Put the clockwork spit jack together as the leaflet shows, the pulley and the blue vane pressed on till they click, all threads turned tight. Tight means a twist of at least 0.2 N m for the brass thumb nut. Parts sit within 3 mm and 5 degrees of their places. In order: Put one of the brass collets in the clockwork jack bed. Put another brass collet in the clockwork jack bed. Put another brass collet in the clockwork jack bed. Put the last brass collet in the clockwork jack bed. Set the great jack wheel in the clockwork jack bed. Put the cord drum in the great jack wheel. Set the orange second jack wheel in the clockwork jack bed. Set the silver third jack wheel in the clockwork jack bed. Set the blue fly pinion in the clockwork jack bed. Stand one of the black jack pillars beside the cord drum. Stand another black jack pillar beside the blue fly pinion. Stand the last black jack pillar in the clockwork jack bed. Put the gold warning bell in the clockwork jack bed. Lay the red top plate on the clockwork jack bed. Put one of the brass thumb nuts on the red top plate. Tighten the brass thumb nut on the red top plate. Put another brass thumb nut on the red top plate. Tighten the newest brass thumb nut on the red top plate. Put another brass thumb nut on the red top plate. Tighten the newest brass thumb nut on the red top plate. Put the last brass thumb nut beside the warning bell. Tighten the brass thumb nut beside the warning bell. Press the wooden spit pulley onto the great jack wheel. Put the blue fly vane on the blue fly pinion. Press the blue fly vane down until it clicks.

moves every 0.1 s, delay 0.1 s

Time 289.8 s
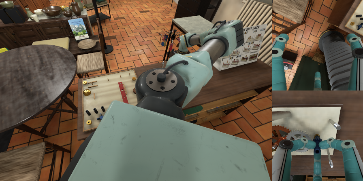C553 R575646407500600500598500481008t500487632i511506632m490505632e580550347 L384569258500600500534500594142t500582647i571459647m429459647e391517188 E429553

Rt500503498i497497497m503498498
Rt500500499i500500499m501500500
Rt500499500i501501500m499501500
Rt500497500i502501500m498501500
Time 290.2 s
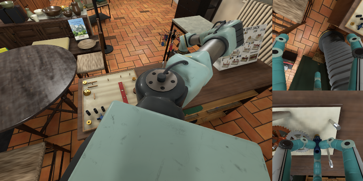C553 R575646407500600500598500481010t500486632i511506632m489506633e580550347 L384569258500600500534500594142t500582647i571459647m429459647e391517188 E429553

Rt500496500i503502500m497502499
Rt500493500i507504499m493504499
Rt500495500i506503500m494504500
hold
Ri502501501
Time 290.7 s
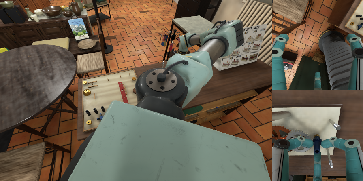C553 R575646407500600500598500481023t500479632i517510632m483509632e580550347 L384569258500600500534500594142t500582647i571459647m429459647e391517187 E429553

hold
R500492499
R501479499
R499468497
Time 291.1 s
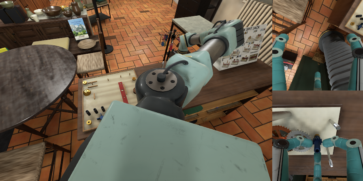C553 R574644407500600500598500481026t500478632i519510633m482510632e580549347 L384569258500600500534500594142t500582647i571459647m429459647e391517187 E429553

R495463494
R486468490500501501500
R477478485
R466489478500502501500e504488494
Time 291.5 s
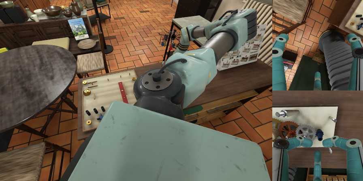C553 R572633405500600500598500480027t500478632i519510633m482510632e581541344 L384569258500600500534500594142t500582647i571459647m429459647e391517188 E429553

R456496472500502500500e503491495
R449500467500503500500
R445501465500503500500
R444501463500503501500
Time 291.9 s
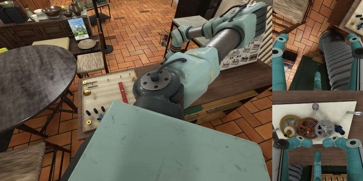C553 R556632396500600500597500477027t500478632i519510633m482510632e583537342 L384569258500600500534500594142t500582647i571459647m429459647e391517188 E429553

R443501463500503501500e493499508
R443501463500503501500e491504511
R442501464500503501500e488507515
R442502463e484508519
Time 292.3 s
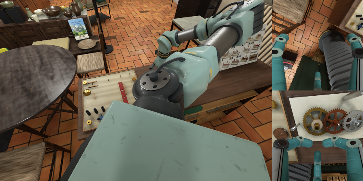C553 R536633384500600500597500474027t500478632i519510633m482510632e581536344 L384569258500600500534500594142t500582647i571459647m429459647e391517188 E429553

R443502463500503500500e478510524
R443502463500503500500e474513527
R443501463499503500500e470517529
R443501463499503501500
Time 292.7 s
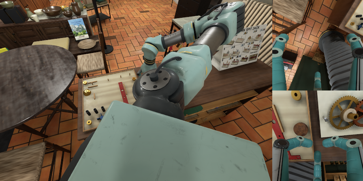C553 R516635372500600500596500471027t500478632i519510633m482510632e575539351 L384569258500600500534500594142t500582647i571459647m429459647e391517188 E429553

R443501463500503501500
R443501463500503500500
R443501463500503500500
R443501463500503500500
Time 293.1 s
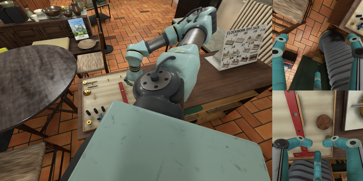C553 R496635359500600500595500468027t500478632i519510633m482510632e562545362 L385569258500600500534500594142t500582647i571459647m429459647e391517188 E429553

R443501463500503501500
R443502463500503501500
R443502463500503500500
R443501463500503500500
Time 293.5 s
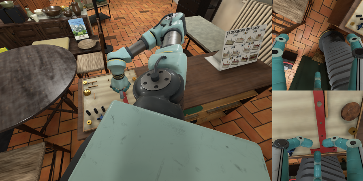C553 R476636347500600500593500464027t500478632i519510633m482510632e540552372 L385569258500600500534500594142t500582647i571459647m429459647e391517188 E429553

R444501464e421518507
R449502467500502501500
R457504472500502501500
R469509479500502500500
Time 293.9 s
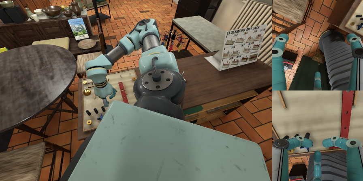C553 R457637336500600500592500462027t500478632i519510633m482510632e514559376 L385569258500600500534500594142t500582647i571459647m429459647e392517188 E429553

R480516486
R490517491500501500500
R496512496
hold
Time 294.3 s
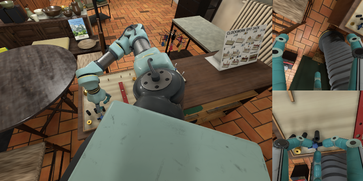C553 R450643331500600500592500460027t500478632i519510633m482510632e502564374 L385569258500600500534500594142t500582647i571459647m429459647e392517188 E429553

R500500499
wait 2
R500506499
R500513500
R500519500
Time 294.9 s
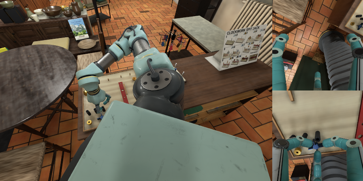C553 R449644331500600500592500460027t500478632i519510633m482510632e501565374 L385569258500600500534500594142t500582647i571459647m429459647e392517188 E429553

R501519501
R501519500
R501516499
R501511498
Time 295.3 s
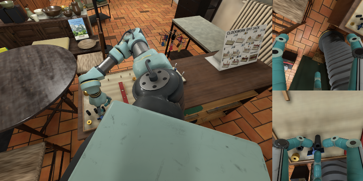C553 R449651332500600500592500460027t500478632i519510633m482510632e500568373 L385569258500600500534500594142t500582647i571459647m429459647e392517188 E429553

hold
hold
hold
hold
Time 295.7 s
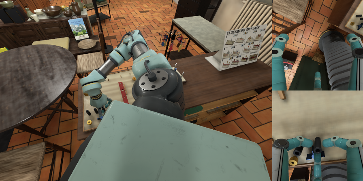C553 R449654332500600500592500460027t500478632i519510633m482510632e500570373 L385569258500600500534500594142t500582647i571459647m429459647e392517188 E429553

Rt500505500i495498500m504498500
hold
Rt500505500
Rt500504500i495497499m504498500
Ri496497500m504498501
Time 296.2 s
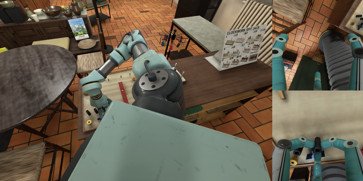C553 R449654331500600500592500460017t500484632i514509633m485509632e500570373 L385569258500600500534500594142t500582647i571459647m429459647e392517188 E429553

Rt500501500i496497500m504498500
Ri499499499m501500499
Rt500502498i496498496m503498497
Rt500505497i492496494m506496495
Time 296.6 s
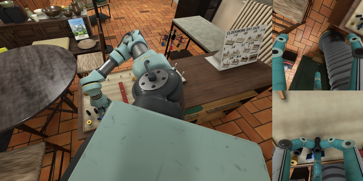C553 R449654332500600500592500460014t500485633i513507633m487507633e500570373 L385569258500600500534500594142t500582647i571459647m429459647e392517188 E429553

Rt500506496i491495493m508495494
R500491499i492495494
R500477499t500503498i495497497m505498497
R501464500
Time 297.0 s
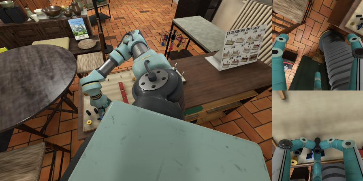C553 R449653331500600500592500460011t500486632i511507632m488506631e500569373 L385569258500600500534500594142t500582647i571459647m429459647e392517188 E429553

R503455501500498500500
R509456505500497500500
R517460511500497500500
R526470518500497500500
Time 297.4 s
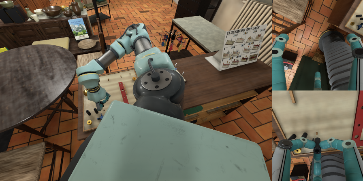C553 R451639333500600500593500462012t500485632i512507632m488506632e503563375 L385569258500600500534500594142t500582647i571459647m429459647e392517188 E429553

R534480525500497500500
R541487531500496500500
R546490535500496500500
R549491538500495500500
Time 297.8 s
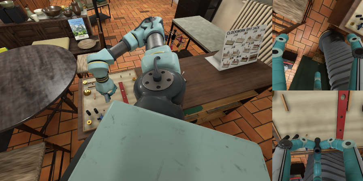C553 R462632342499600500594501466012t500485632i512507632m488506632e520557376 L385569258500600500534500594142t500582647i571459647m429459647e392517188 E429553

R551491539500495499500
R552491539501495499500
R552491539501496499500i495496496e561485479
R552491539501496500500e557488475
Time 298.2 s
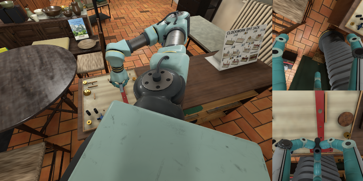C553 R480630356500600500596500472012t500485632i512507632m488506632e543551371 L385569258500600500534500594142t500582647i571459647m429459647e391517187 E429553

R551492540500496500500
R552492539500495500500
R551491539500495500500
R551491539501495500500e532489476
